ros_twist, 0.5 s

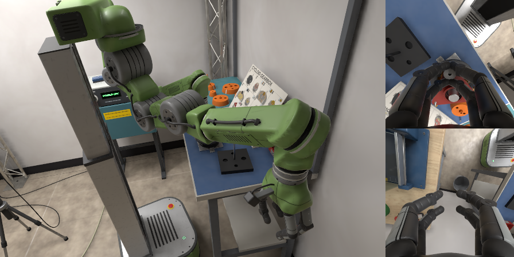R 261 -716 279, 0 0 -100, 0 100 0, 25, tips 18 -20 146, 18 21 146, -18 21 146, -18 -20 147. L 349 -94 119, -1 0 -100, -59 81 1, 0, tips 19 6 146, 18 -5 146, -18 -5 146, -18 3 145. Base. Camera 9 -951 759, 27 79 -56, 92 -38 -11

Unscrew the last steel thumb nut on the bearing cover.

right_twist: {linear: {x: 0.000, y: 0.000, z: 0.000}, angular: {x: 0.00, y: 0.00, z: 0.00}}
right_gripper: {position: 0.025}
right_thumb: {thumb_x: 0.000, thumb_y: 0.000, thumb_z: 0.000}
right_index: {index_x: 0.000, index_y: 0.000, index_z: 0.000}
right_middle: {middle_x: 0.000, middle_y: 0.000, middle_z: 0.000}
right_ring: {ring_x: 0.000, ring_y: 0.000, ring_z: 0.000}
left_twist: {linear: {x: -0.001, y: 0.000, z: 0.000}, angular: {x: 0.00, y: -0.01, z: 1.92}}
left_gripper: {position: 0.000}
left_thumb: {thumb_x: 0.000, thumb_y: 0.000, thumb_z: 0.000}
left_index: {index_x: 0.000, index_y: 0.000, index_z: 0.000}
left_middle: {middle_x: 0.000, middle_y: 0.000, middle_z: 0.000}
left_ring: {ring_x: 0.000, ring_y: 0.000, ring_z: 0.000}
cmd_vel: {linear: {x: 0.000, y: 0.000}, angular: {z: 0.000}}
